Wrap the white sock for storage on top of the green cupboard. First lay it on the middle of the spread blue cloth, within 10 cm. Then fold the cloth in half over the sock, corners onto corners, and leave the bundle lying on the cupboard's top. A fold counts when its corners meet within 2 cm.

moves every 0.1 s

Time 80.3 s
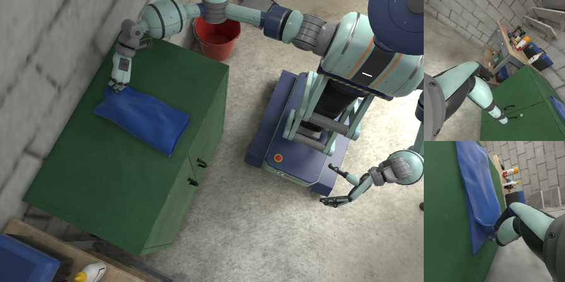C574 R415780383440578481512486402000t516540623i516557625m507545562r490543555e507765456 L599784295412536532527482595096t515512623i521394624m504394625r487393622e702823326

R502508503
R503503502
hold
hold
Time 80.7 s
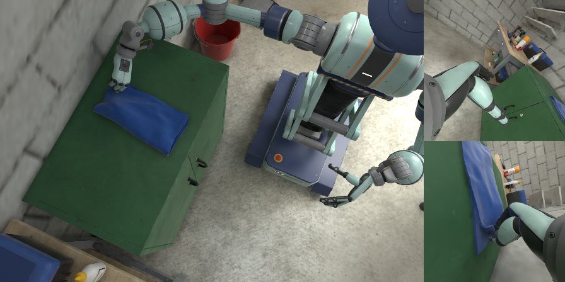C574 R414782384440578481512486402000t516540623i516557625m507545562r490543555e508766456 L599784295412536532527482595096t515512623i521394624m504394625r487393622e702823326

hold
hold
hold
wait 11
R505499504
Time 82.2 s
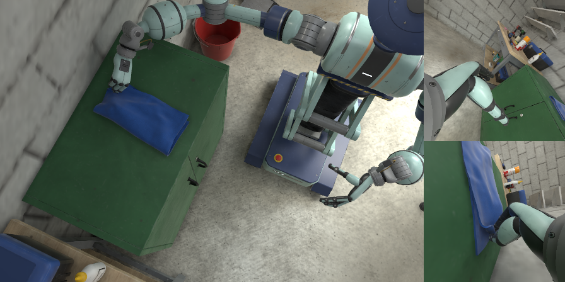C574 R414782384440578481512486402000t515540623i516557625m507545562r490543555e508766456 L599784295412536532527482595096t515512623i521394624m504394625r487393622e702823326

R506499507
R505499507501500500500t500505499i501492498m500500502r500499502
R503499505t500499500i500498499m500499507r500499505
R502500504502499500500t499494501i499503500m499500507r500496507
